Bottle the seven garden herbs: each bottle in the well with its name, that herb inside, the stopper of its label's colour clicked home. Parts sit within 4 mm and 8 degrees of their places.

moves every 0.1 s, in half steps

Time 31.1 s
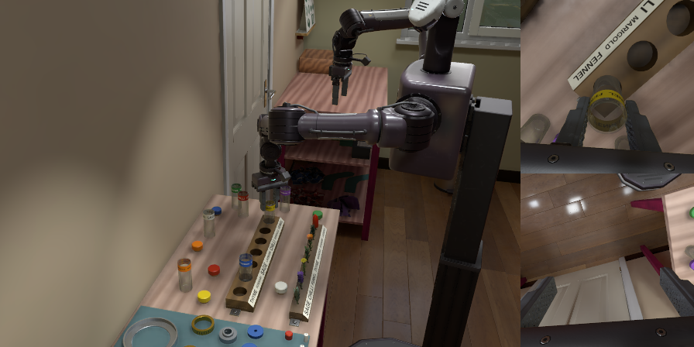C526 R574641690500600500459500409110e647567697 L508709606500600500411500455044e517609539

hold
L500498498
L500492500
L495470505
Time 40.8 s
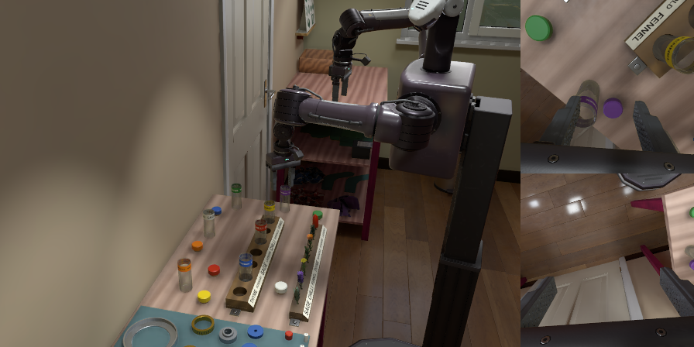C526 R574641690500600500459500409110e647566697 L521701630500600500410500455056e523604561

L521510550
L513506524
hold
hold
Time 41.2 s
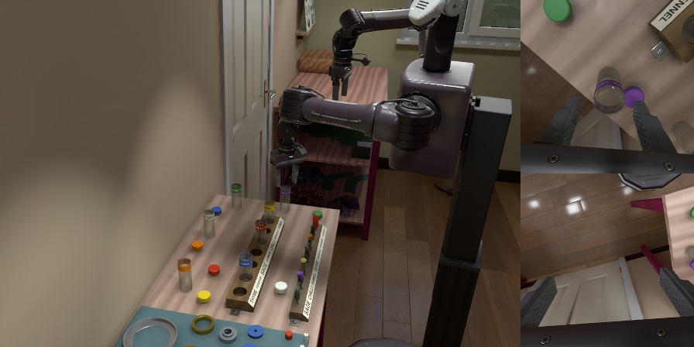C526 R574641690500600500459500409110e647566697 L523702638500600500411500455056e526607568

hold
hold
hold
L500498498
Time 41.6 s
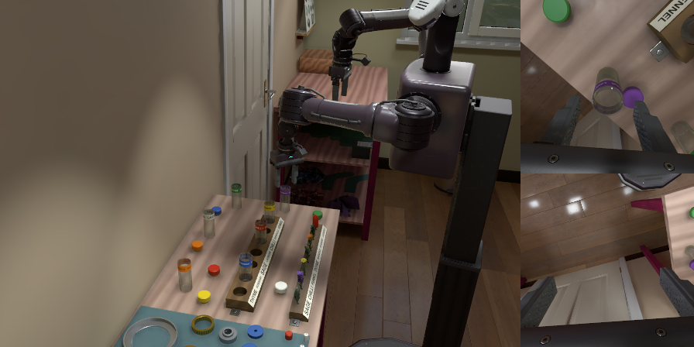C526 R574641690500600500459500409110e647566697 L523702637500600500410500455056e526607568

hold
hold
L501500496
hold
hold
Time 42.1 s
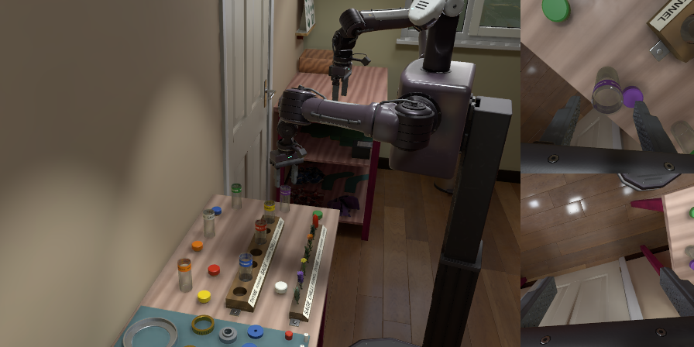C526 R574641690500600500459500409110e647566697 L523702637500600500410500455056e526607568

L500518498
L501538496
L503540496
L502530498500500498500
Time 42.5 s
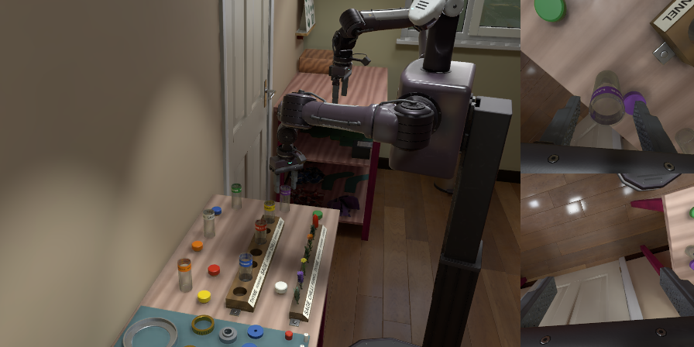C526 R574641690500600500459500409110e647566697 L523709637500600500410500455056e527610569

L501516496
L501504496
hold
hold
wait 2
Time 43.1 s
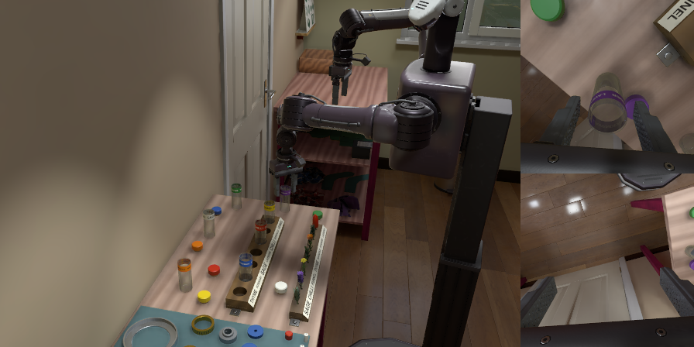C526 R574641690500600500459500409110e647566697 L523711637501600500411501455056e527612569

L501498496500500502460
L501498496500500502460
L502498498500500500460
hold
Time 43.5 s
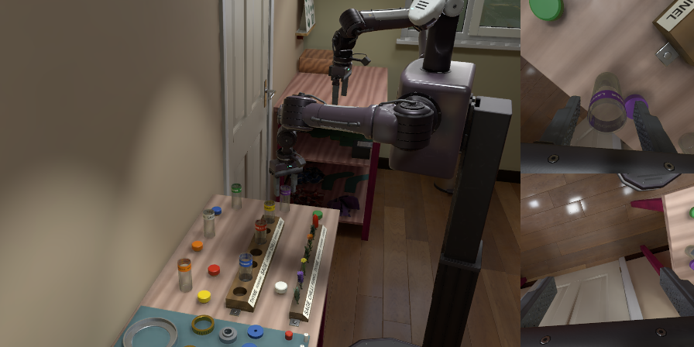C526 R574641690500600500459500409110e647566697 L523711637500600500411500455056e527612570

hold
L501498496500500500460
L501498496500500500490
L503498496500500500490
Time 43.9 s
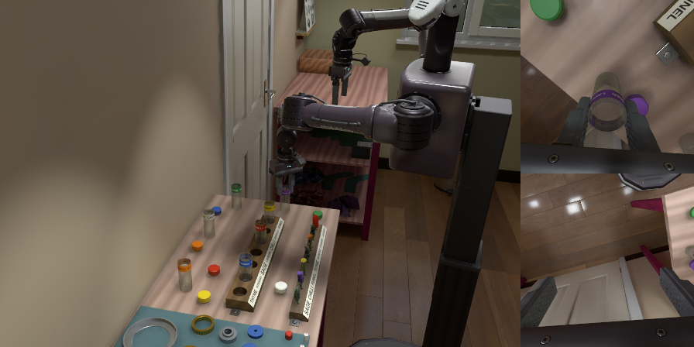C526 R574641690500600500459500409110e647566697 L523711638501600500411500455035e527612570

L499482490500500500490
L495454479e489468482
L489430462e477452462
L486418443e477434448
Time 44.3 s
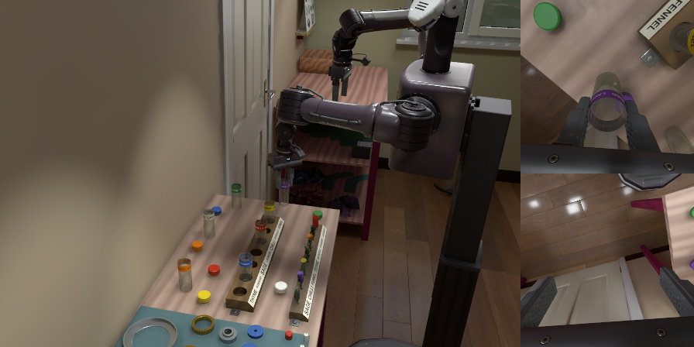C526 R574641690500600500459500409110e647567697 L521700632500600500411500455035e524606564

L482416433e479430436
L478418428500500500500e486432433
L477428422e492436430
L475442413e494450420
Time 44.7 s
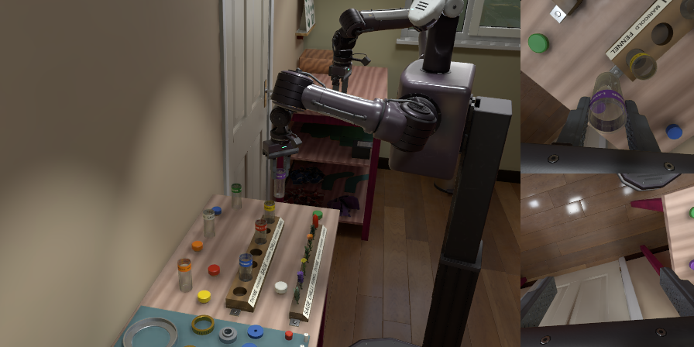C526 R574641690500600500459500409110e647567697 L516683616500600500411500455035e521590548

L472462405e495472414
L469480398e497486413
L467494396
L467498396
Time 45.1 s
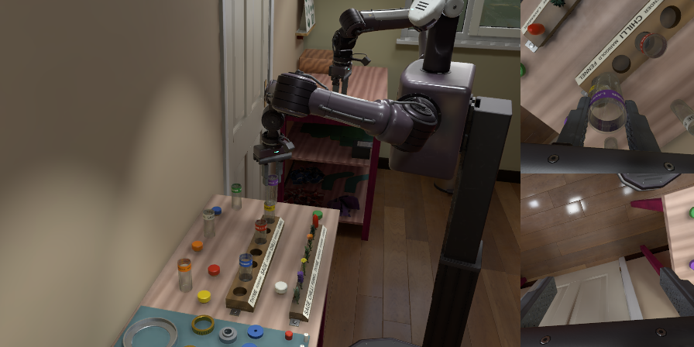C526 R574641690500600500459500409110e647567697 L509680596500600500411500455035e520586527

L469500394
L469498396500498502500e519500416
L469506398e521504424
L470522403e520514434
